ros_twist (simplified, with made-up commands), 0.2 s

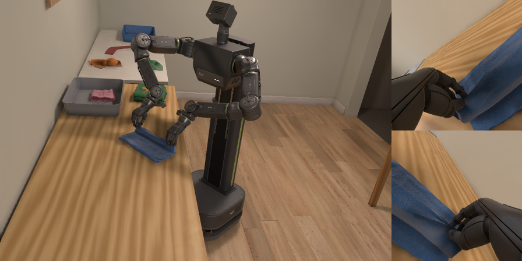R 534 -115 64, 18 1 -98, 98 1 18, 1, tips 15 37 102, 20 52 106, 3 51 105, -11 44 102, -23 46 92. L 531 121 63, 18 0 -98, -98 0 -18, 0, tips 15 -39 102, 24 -47 105, 3 -49 105, -10 -43 102, -23 -44 92. Base. Camera 1693 1221 964, -69 -56 -46, -67 74 10

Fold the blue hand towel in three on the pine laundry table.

right_twist: {linear: {x: 0.055, y: 0.000, z: 0.061}, angular: {x: 0.00, y: 0.00, z: 0.00}}
right_gripper: {position: 0.000}
right_thumb: {thumb_x: 0.000, thumb_y: 0.000, thumb_z: 0.000}
right_index: {index_x: 0.000, index_y: 0.000, index_z: 0.000}
right_middle: {middle_x: 0.000, middle_y: 0.000, middle_z: 0.000}
right_ring: {ring_x: 0.000, ring_y: 0.000, ring_z: 0.000}
right_little: {little_x: 0.000, little_y: 0.000, little_z: 0.000}
left_twist: {linear: {x: 0.054, y: 0.000, z: 0.063}, angular: {x: -0.02, y: 0.04, z: 0.00}}
left_gripper: {position: 0.000}
left_thumb: {thumb_x: 0.000, thumb_y: 0.000, thumb_z: 0.000}
left_index: {index_x: 0.000, index_y: 0.000, index_z: 0.000}
left_middle: {middle_x: 0.000, middle_y: 0.000, middle_z: 0.000}
left_ring: {ring_x: 0.000, ring_y: 0.000, ring_z: 0.000}
left_little: {little_x: 0.000, little_y: 0.000, little_z: 0.000}
cmd_vel: {linear: {x: 0.000, y: 0.000}, angular: {z: 0.00}}
